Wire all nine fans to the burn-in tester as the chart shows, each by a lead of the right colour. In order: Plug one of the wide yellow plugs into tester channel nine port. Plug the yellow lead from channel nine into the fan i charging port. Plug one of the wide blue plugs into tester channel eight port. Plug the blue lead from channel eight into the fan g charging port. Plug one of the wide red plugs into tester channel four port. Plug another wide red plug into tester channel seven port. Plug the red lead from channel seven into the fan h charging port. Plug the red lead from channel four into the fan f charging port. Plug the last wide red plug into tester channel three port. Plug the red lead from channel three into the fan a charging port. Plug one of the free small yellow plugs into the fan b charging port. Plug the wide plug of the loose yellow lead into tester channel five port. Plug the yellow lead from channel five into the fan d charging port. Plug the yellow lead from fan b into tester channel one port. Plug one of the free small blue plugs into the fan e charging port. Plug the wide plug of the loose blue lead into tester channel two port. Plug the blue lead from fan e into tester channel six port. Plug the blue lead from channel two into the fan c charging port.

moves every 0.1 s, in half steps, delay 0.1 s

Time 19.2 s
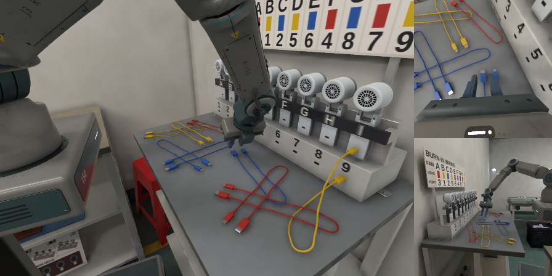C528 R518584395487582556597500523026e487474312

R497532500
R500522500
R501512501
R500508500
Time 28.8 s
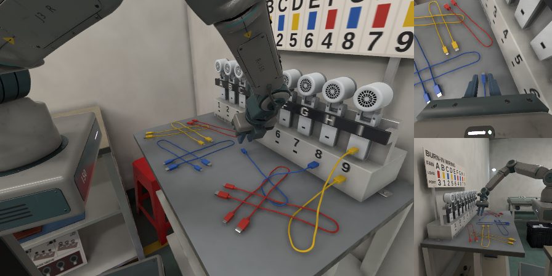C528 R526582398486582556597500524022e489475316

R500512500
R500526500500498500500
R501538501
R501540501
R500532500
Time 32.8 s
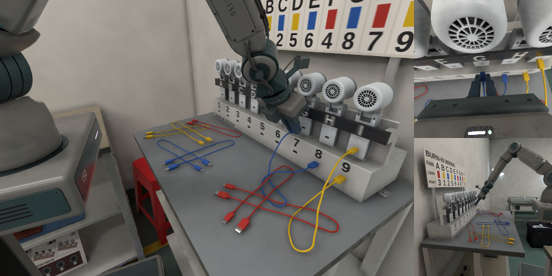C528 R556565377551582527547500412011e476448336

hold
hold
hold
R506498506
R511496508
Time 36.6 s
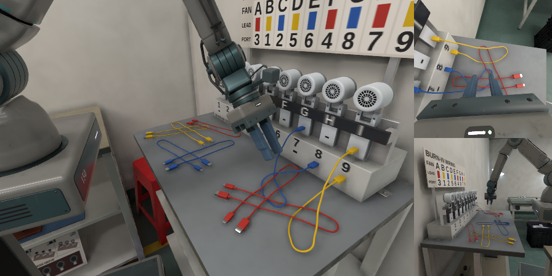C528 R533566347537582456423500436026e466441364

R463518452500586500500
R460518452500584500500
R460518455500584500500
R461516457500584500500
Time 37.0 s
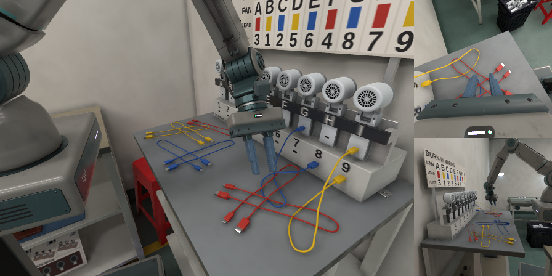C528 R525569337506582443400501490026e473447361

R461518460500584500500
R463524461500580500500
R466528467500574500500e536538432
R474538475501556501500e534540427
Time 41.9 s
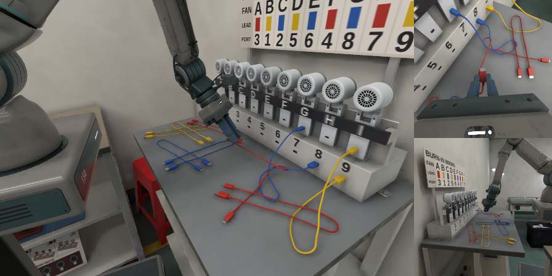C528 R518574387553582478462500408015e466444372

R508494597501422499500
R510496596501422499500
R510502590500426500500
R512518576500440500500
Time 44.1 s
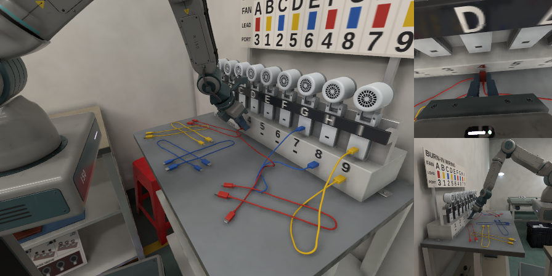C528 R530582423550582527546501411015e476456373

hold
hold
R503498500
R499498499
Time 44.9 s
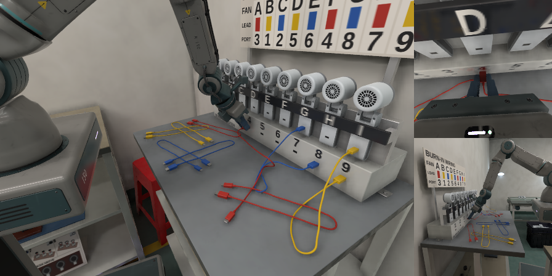C528 R531582423551582527546500411015e476457373

hold
hold
hold
R493494496
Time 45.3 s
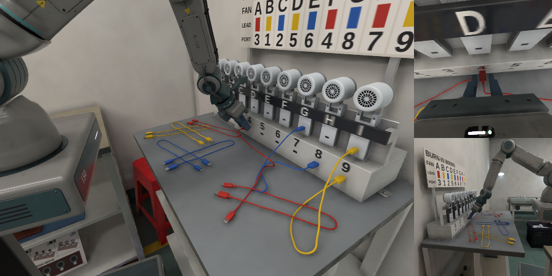C528 R531582423551582527546500411026e476456373

R481480490
R464458482
R450438474500498500500
R446436458500486500500
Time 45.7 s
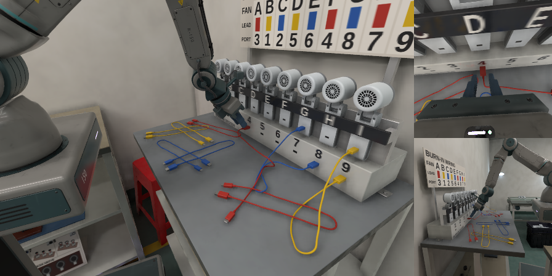C528 R526576420551582527546500411026e473452371

R453452443500464500500
R467478428500444500500
R476496424500432500500
R482506424499426501500
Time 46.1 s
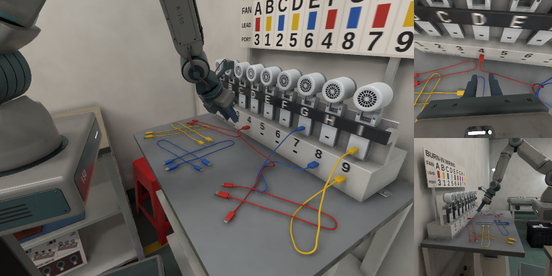C528 R517568409542582539568500427026e470442353

R483508422500422500500
R485508418501420501500
R486508414501420501500e502588315
R486508411500420500500
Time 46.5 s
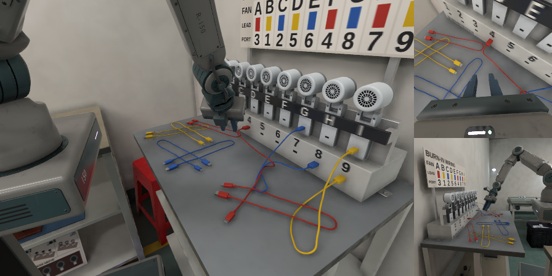C528 R514570393516582555596500472026e476451317

R485508413500420500500
R483510411500422500500
R485510410501422501500
R485510410501422501500
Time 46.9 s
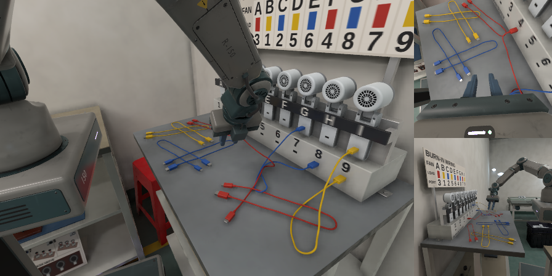C528 R511571376486582555597500526026e474468291

R486510408499422501500
R485512410499424501500
R485518413499426501500
R488526424499436501500
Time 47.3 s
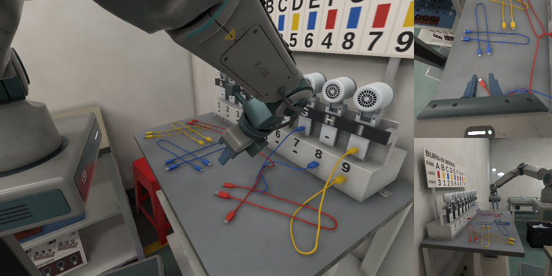C528 R508573358459582540570500571026e474479284

R494536446499454501500
R497538469499474501500
R498532487500488500500
R499518496
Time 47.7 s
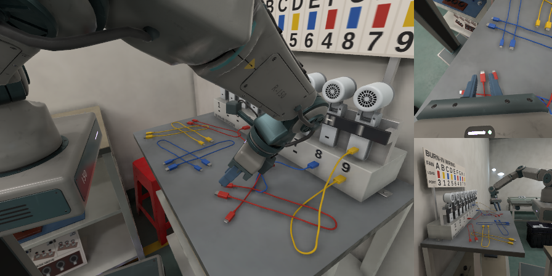C528 R506580348449582527547500588026e477485285

R500508500
hold
hold
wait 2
R497514500
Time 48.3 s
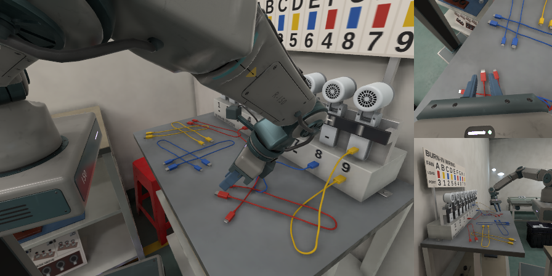C528 R506581348449582527546500589026e478487285

R496526501
R494538503
R497538503
R499532501
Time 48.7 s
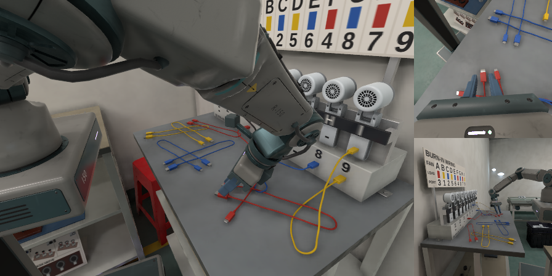C528 R505587348449582527546500589026e478489285

R500522500
R501512499
R500508500
R500506500
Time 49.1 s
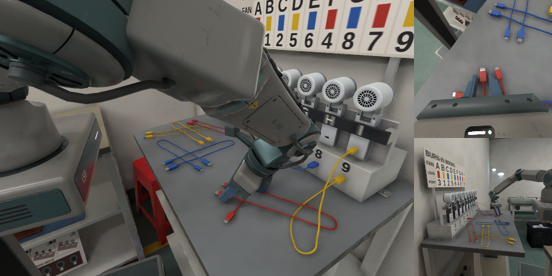C528 R505591348449582527546500589026e480492286

R500506500
R500504500
R500504500500500500474
hold
hold
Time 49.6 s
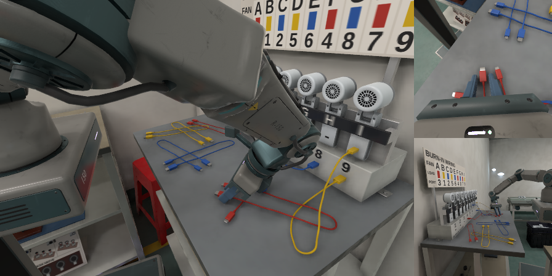C528 R505591348449582527546500589018e480493286

hold
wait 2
R500484500
R501462501500502500500
R506430506500510500500e481456490
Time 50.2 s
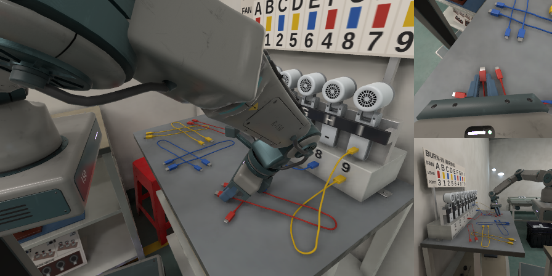C528 R505591348449582527546500589015e480492286

R516414510500524500500e473448485
R530426518500548500500e470452482
R544450523500568500500e470466479
R553470529500580500500
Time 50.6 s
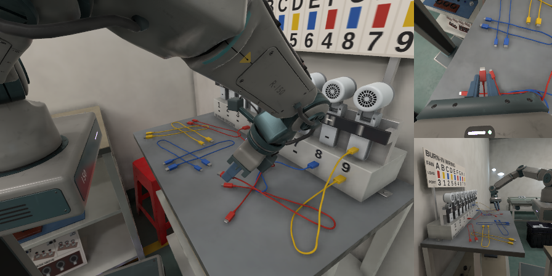C528 R509576350455582535561500579015e475483283

R557478528500582500500
R557482528501582499500
R560482525501584499500
R558480523501584499500
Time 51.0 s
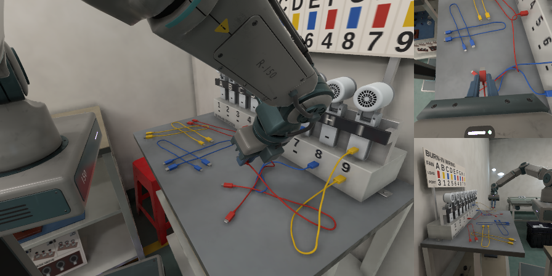C528 R520571355480582553594501535015e470477281

R558480520501584499500
R558480520500582500500
R560480519500582500500
R558480518500582500500
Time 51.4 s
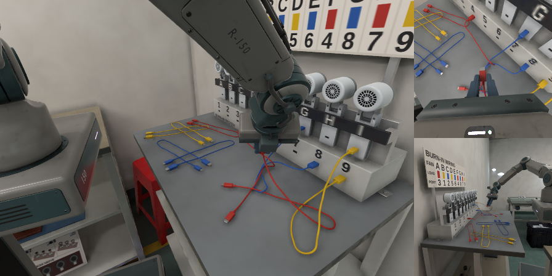C528 R532567359513582556597501477015e468465286

R555484515500584500500
R551494513499580499500
R548510513499572499500
R543542511499554499500
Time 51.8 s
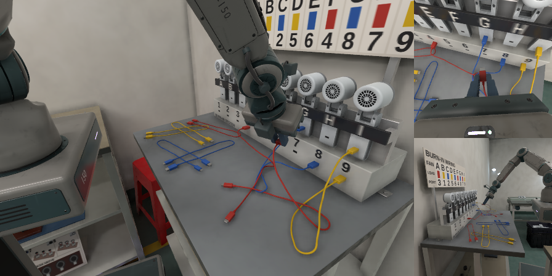C528 R543564363541582541570501428015e470450306

R537570511500536500500
R531584517500518500500
R526574528
R512550539499502501500
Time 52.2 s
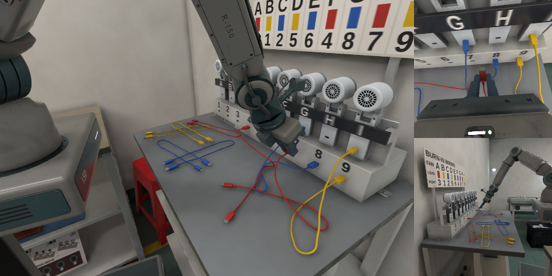C528 R551576365551582528547501412015e479454324

R498524545
R492508537
R492502523
R494500509
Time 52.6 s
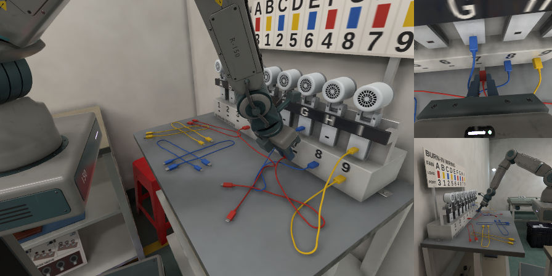C528 R552582373551582527546500411015e484459332

R497500503
hold
hold
hold
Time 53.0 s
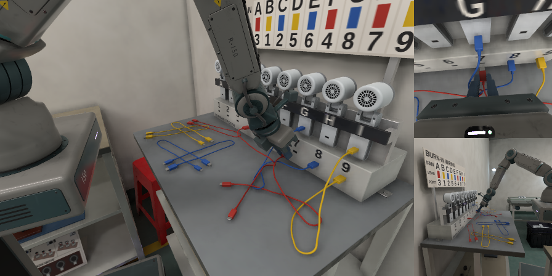C528 R551582374551582527546500411015e484458333

R504498501
R510498504
R516500507
R519504510
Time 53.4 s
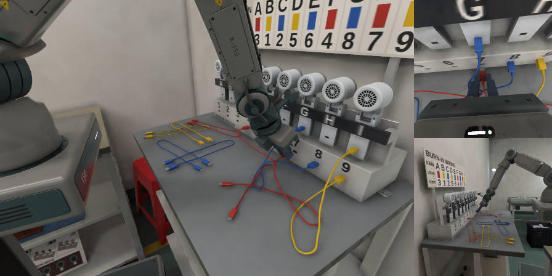C528 R552582375550582527546500411015e484459334

R524502512
R526500514
R524500512
hold
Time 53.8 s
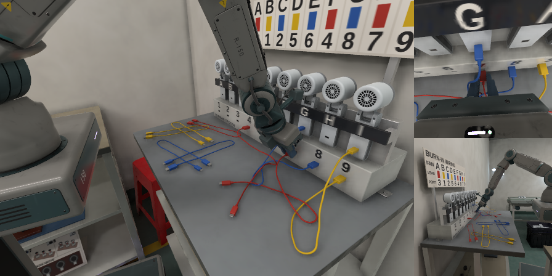C528 R555582376550583527546501411015e485460336

hold
hold
R504500501
R499500499
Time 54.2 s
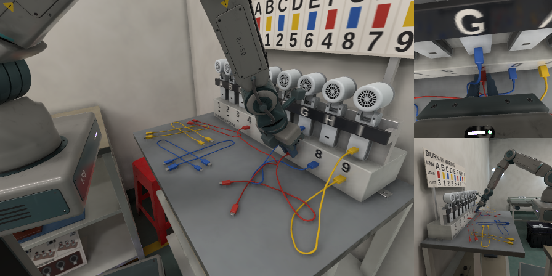C528 R556582377549583526546501411015e485460337

R497500497
hold
hold
R497498500500500500511
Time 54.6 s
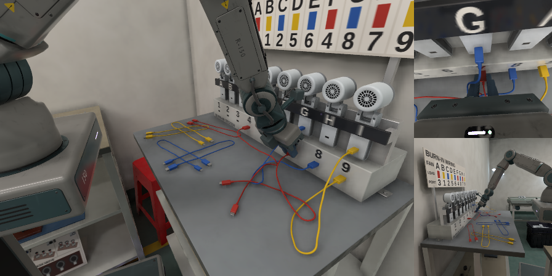C528 R556583377551582527546500411015e485460336

hold
hold
hold
R493494496
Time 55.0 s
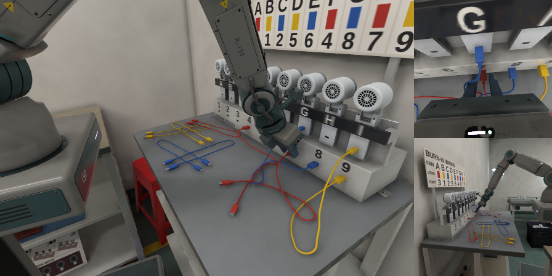C528 R555582376551582527546500411026e485460336

R481480490
R466460481
R450438474
R444426474500496500500
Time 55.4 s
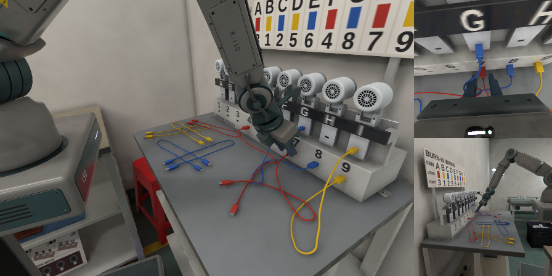C528 R552579374551582527546500411026e482456334

R452426478500490500500
R459444485500476500496
R463468492500456500500
R459492493499436501500
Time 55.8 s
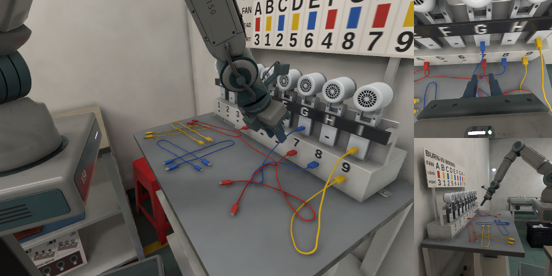C528 R542565370549582530552500415022e471444325

R456504491500424500500
R452510489500418500500e492578359
R449512487503416500500e494586377
R449512489503416500500e499588404
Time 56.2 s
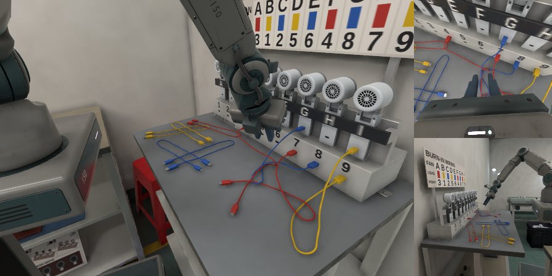C528 R533564368529582549586500449022e469453300

R452514489501416501500e505586426
R453514488500416500500e514580455
R456514488500416500500
R460514489500416500500
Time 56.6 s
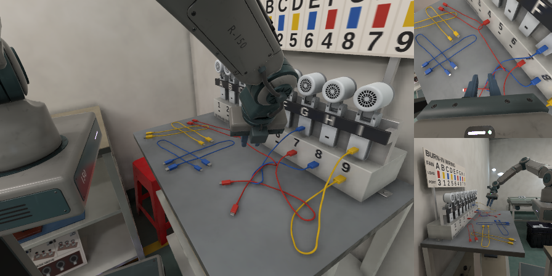C528 R523567366497582557600500505022e469469285

R463514489499416501500
R469514489499416501500
R472514489499416501500
R474514489499416501500
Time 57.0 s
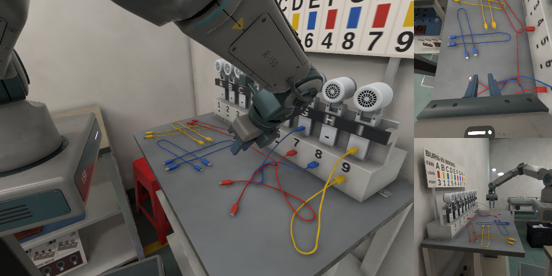C528 R515570364466582546580500559022e476480286

R477514489499416501500
R480516489499418501500e539528549
R484520487500422500500
R487530490500434500500
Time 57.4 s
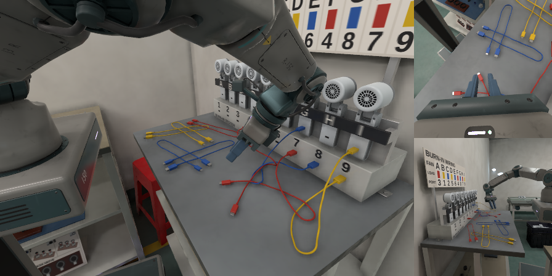C528 R511573361446582520534500594022e484486296

R493538493500454500500
R496538496500474500500
R499528496
R499516499
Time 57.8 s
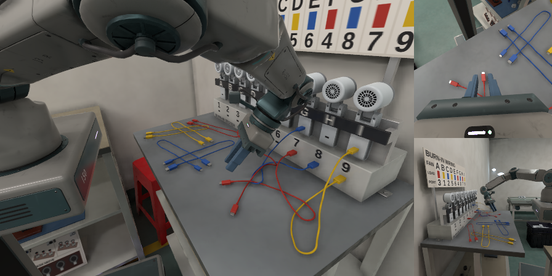C528 R509579360443582500500500600022e489491302

R499506501499500499500
hold
hold
hold
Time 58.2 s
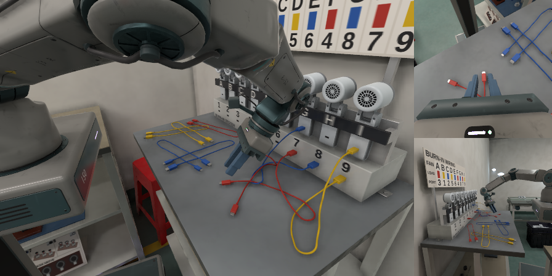C528 R508581360443582499499500600022e489491303

hold
R499514501
R497528500
R494538500
R497538500500502500500
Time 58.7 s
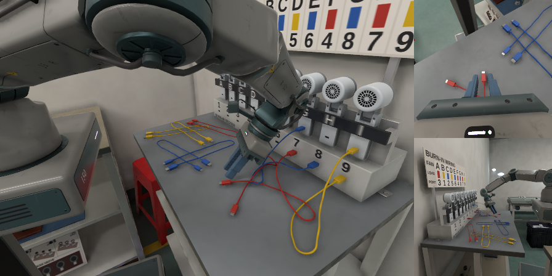C528 R508585360443582499499500600022e490493303

R497532500
R500522500
R500512500
R500508500
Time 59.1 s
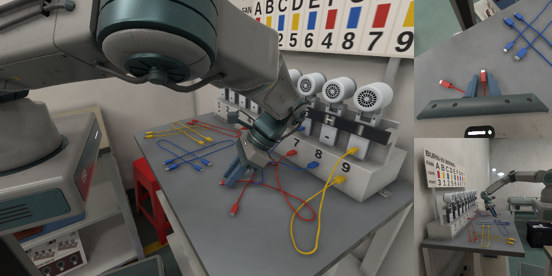C528 R508591360443582500499500600022e491497304

R500506500
R501506499
hold
R500504500500500500478
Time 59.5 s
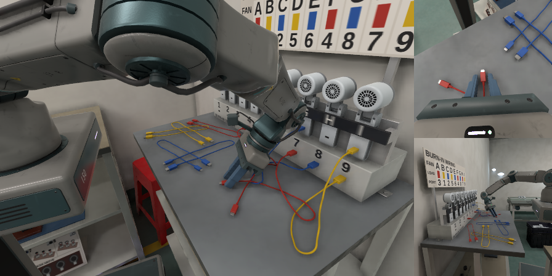C528 R508592360443582500499500600022e491497304

hold
hold
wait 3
R499484499e497496494
R500460497500502500500
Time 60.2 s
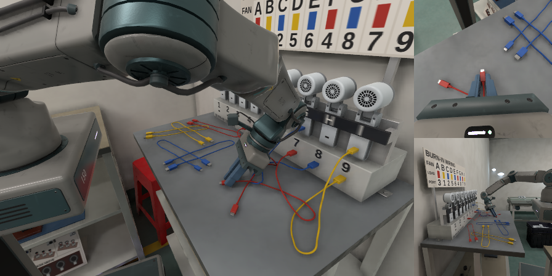C528 R508592360443582500499500600011e491498304

R504428499500512500500
R510412501500526500500
R518426501500550503500
R527452501501570504500
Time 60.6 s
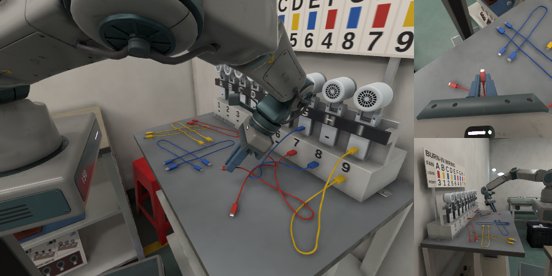C528 R509577360444582506512500599011e488490301

R533472498503582503500e465492441
R538478498501584501500
R540482499501586501500
R544484501503586500500
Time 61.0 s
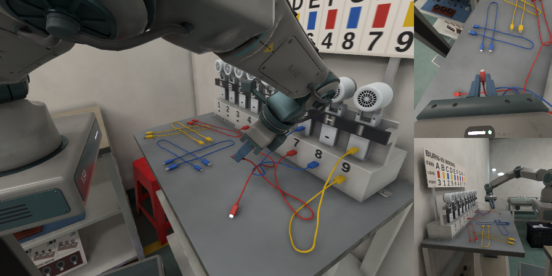C528 R516571360454581536563501578011e481486290

R547484501504586501500
R552482498503584500500
R557482499503584500500
R561482501503584500500
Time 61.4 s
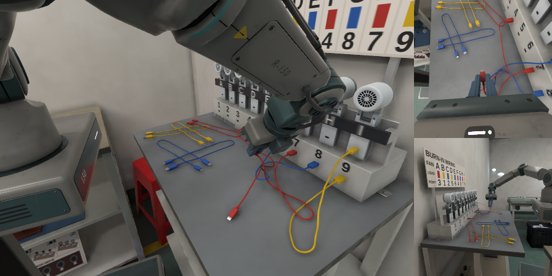C528 R526568360482580557596500529011e473481282

R564482501504584499500
R566482501503584497500
R568482499501584499500
R571482499501584499500
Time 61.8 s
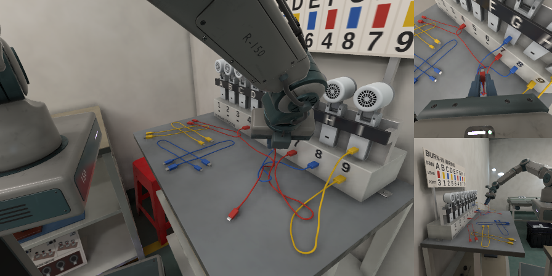C528 R539565359518579559596500471011e469470283

R571484499501584499500
R569486498501582499500
R565490496500572497500
R559498499500560497500
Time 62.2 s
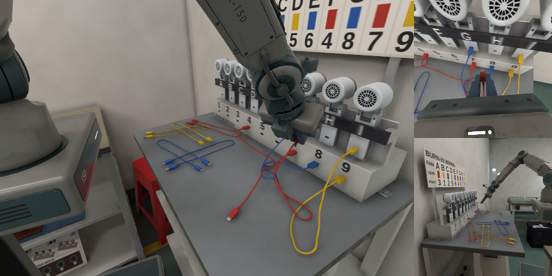C528 R553562359547578541565501424011e471455299

R552512506500538497500
R543522514
R531520514
R519510510
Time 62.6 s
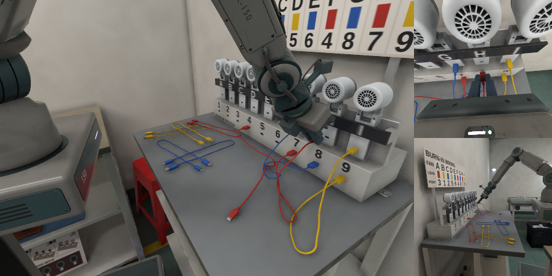C528 R563564360557577529546500411011e476452317

R507502507
hold
hold
hold
hold
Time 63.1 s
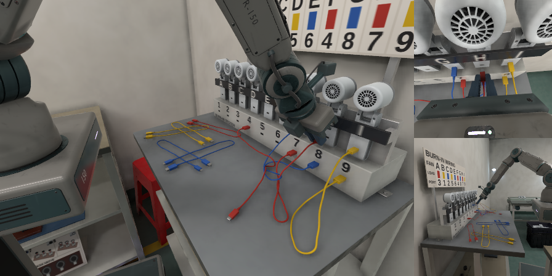C528 R565565361557577530546500411011e478454319

R507500504
R514500508
R519502510
R519504510
R520502511
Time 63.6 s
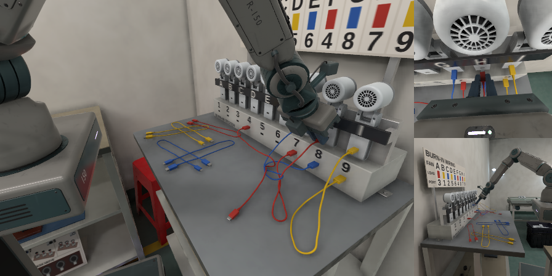C528 R567565363556577530546500411011e479455320

R524502512
R523502511500500500500
R517502508
hold
